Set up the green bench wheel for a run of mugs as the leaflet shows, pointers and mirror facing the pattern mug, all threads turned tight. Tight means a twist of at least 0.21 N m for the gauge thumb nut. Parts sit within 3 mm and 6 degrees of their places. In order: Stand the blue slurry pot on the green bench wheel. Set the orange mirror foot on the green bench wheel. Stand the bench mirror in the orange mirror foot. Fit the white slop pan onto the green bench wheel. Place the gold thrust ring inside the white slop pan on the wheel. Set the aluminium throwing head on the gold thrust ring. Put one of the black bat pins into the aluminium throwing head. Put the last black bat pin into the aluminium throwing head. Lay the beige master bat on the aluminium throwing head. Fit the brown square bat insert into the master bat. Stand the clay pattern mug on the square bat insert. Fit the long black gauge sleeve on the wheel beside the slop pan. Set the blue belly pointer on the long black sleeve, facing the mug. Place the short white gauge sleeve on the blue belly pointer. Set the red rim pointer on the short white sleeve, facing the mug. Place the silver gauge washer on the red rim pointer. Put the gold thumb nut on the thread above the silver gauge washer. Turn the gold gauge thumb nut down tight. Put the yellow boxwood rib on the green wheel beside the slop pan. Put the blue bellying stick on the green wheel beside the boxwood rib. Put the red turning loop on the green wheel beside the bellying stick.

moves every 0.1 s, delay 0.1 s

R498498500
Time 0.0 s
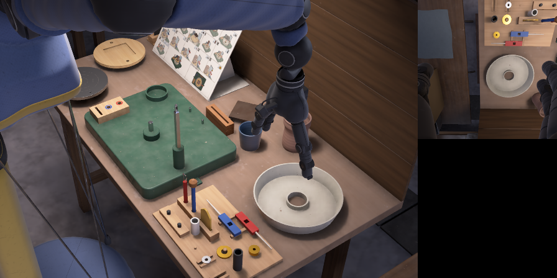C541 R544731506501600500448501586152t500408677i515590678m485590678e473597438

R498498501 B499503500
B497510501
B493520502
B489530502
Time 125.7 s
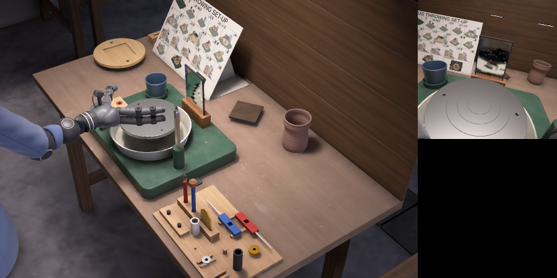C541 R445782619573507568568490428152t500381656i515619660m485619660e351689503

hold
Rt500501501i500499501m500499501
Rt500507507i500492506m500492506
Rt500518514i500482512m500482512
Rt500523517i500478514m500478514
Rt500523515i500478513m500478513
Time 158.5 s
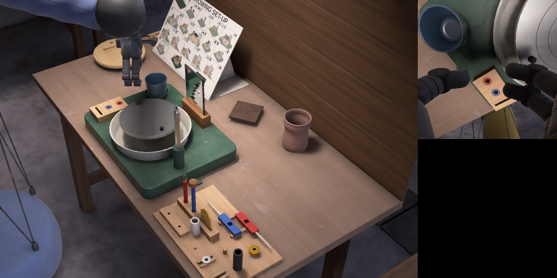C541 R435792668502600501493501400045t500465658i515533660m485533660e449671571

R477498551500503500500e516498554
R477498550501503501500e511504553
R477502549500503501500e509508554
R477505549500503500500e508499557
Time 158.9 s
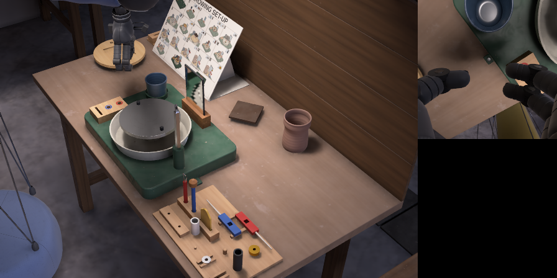C541 R426792690501600501489501401045t500465658i515533660m485533660e455671597

R478511549501503500500
R479515548501503500500e501502558
R479521546500503500500e499509556
R480523544501503500500e496518549
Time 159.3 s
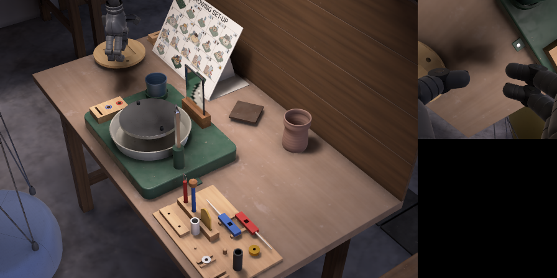C541 R417798711501600501484501401045t500465658i515533660m485533660e456672624

R480527542501503500500e494525544
R481528541501503500500e492525543
R480529542501503500500
R481528541501503500500
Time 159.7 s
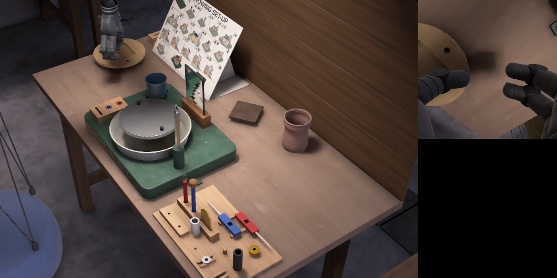C541 R408812732501600501479501402045t500465658i515533660m485533660e452682645

R483524535
R487518527501502499500
R492510514
R497502504
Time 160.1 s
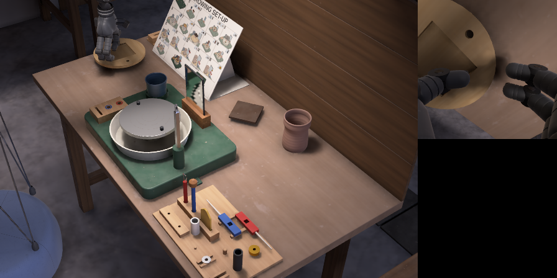C541 R402821743501600501476501403045t500465658i515533660m485533660e447690657

hold
hold
R499509500500500500500
R499519500499500501500
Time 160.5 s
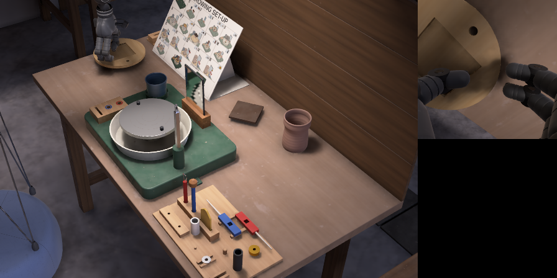C541 R402822743501600501476501403045t500465658i515533660m485533660e447691657

R499522500
R499517500
R499510499
hold
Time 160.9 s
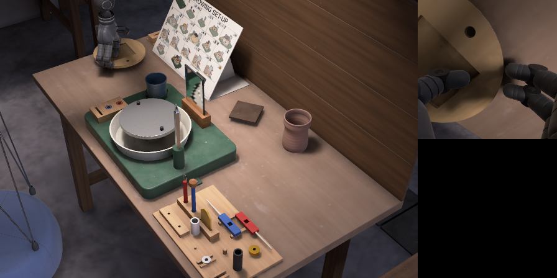C541 R402830743500600500476500403045t500465658i515533660m485533660e446696658

hold
Rt500502500i500496500m500496500
Rt500510500i500488500m500488500
Rt500511500
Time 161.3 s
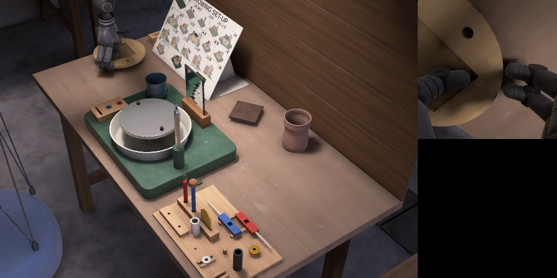C541 R402830743500600500476500403042t500466658i515531660m485531660e446696658

Rt500503499i500499499m500500499
Rt500502499i500501498m500502499
Rt500502498i500500498
Rt500505498i500497499m500497499
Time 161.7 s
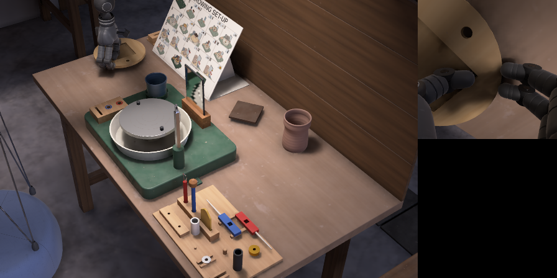C541 R403830743500600500476500403032t500472658i515527660m485526659e446696658

Ri500496499
Rt500505498m500496499
Rt500506498i500495499
Rm500496499
R499497500t500507497i500494498
R499491500t500508497m500495498
R499483501i500493497m500494498e503488499
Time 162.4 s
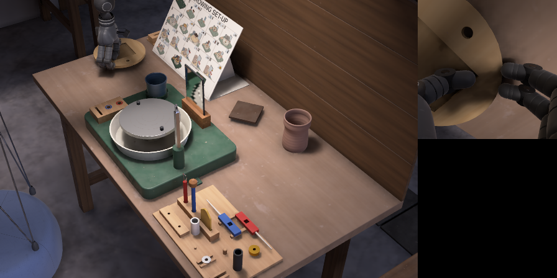C541 R403828743500600500476500403031t500472659i515526660m485526659e446696657

R499479501t500509496
R499478499t500510495i500493498
R502477488
R506477476t500509496i500493498m500494498
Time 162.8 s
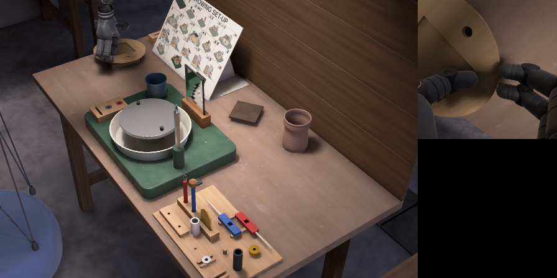C541 R403819740500600500476501403017t500481655i515520658m485521658e448689655

R510476465t500505499i500495499m500495499
R512473460t500496504i500501503m500500503
R512472461t500496503i500501502m500500502e511478457
R507482477t500494503i500503502m500503502
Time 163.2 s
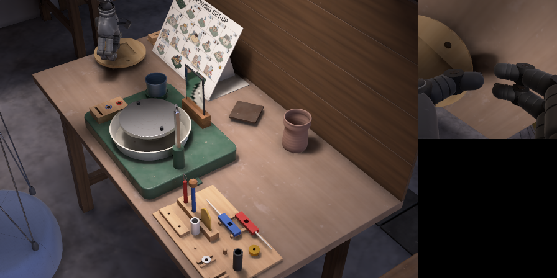C541 R408809725500600501476501403016t500481657i515519659m485519659e454681637

Ri500502501
hold
hold
hold
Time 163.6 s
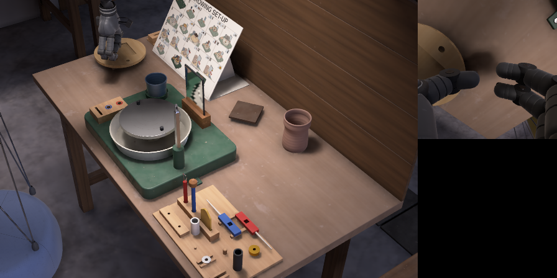C541 R409808723500600500476500403020t500478658i515520660m485521660e454680636

R495503512502500499500t500498500i500502500m500502500
R490510526505501498500t500489501i500511500m500510500
R487519536506501498500t500488502i500512500m500512500
R487524538507501498500
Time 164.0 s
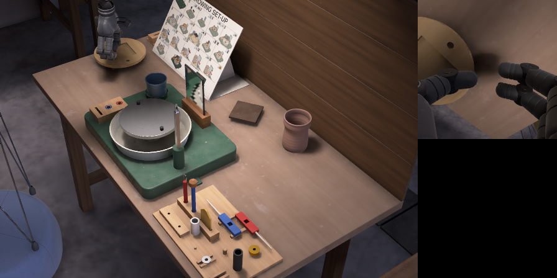C541 R406813733502600506475506403035t500470659i515528660m485528660e452685642

R488524533507500498500t500496500
R491520523506500498500
R495511512
Rt500500499
